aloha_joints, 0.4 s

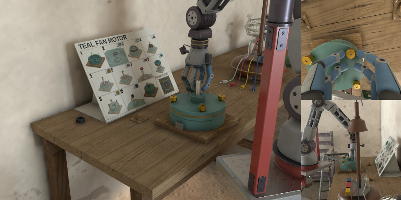R joints -21 16 123 0 41 86, 721 155 110, 1 0 -100, 43 -90 0, 27, tips 18 -22 146, 18 22 146, -18 15 144, -18 -15 144. Torso joints 298. Base. Camera -348 608 530, 90 -23 -38, -26 -97 0
[-0.363, 0.276, 2.140, -0.001, 0.715, 1.493, 0.22, 0.018, -0.022, 0.146, 0.018, 0.022, 0.146, -0.018, 0.015, 0.144, -0.018, -0.015, 0.144, 0.298, 0.000, 0.000, 0.000]

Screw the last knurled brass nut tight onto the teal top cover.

[-0.332, 0.296, 2.109, 0.000, 0.734, 0.499, 0.22, 0.018, -0.022, 0.147, 0.018, 0.022, 0.146, -0.018, 0.021, 0.147, -0.018, -0.022, 0.147, 0.298, 0.000, 0.000, 0.000]
